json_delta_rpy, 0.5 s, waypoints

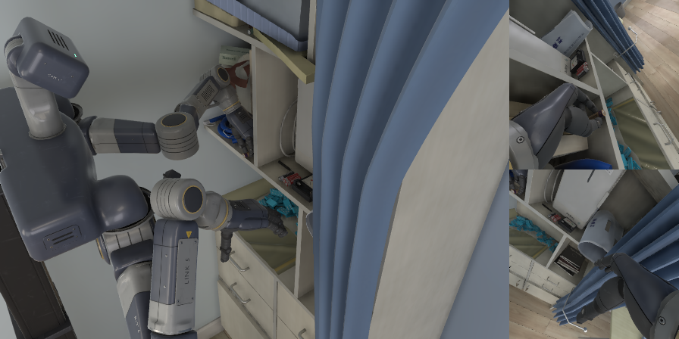R 288 -314 133, 14 0 -99, 99 0 14, 96, tips 15 -12 123, 21 106 124, 4 106 125, -13 107 122, -28 104 102. L 563 98 16, 16 4 -99, -17 99 1, 1, tips 15 -36 124, 16 -60 126, 6 -44 68, -9 -40 59, -21 -40 54. Camera -62 -853 778, 45 67 -59, 82 -57 -2

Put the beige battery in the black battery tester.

{"right": {"position": {"x": -0.1, "y": 0.1, "z": 0.1}}, "left": {"position": {"x": -23.7, "y": -0.9, "z": 21.3}, "rotation": {"roll": -2.5, "pitch": -4.2, "yaw": 7.4}, "grip": 0.00, "thumb": {"thumb_x": 0.8, "thumb_y": -10.9, "thumb_z": -3.6}, "index": {"index_x": 1.9, "index_y": 12.1, "index_z": -3.9}, "middle": {"middle_x": 0.1, "middle_y": -0.1, "middle_z": -4.7}, "ring": {"ring_x": -1.0, "ring_y": -1.8, "ring_z": -2.7}, "little": {"little_x": -0.1, "little_y": -1.3, "little_z": -2.5}}}
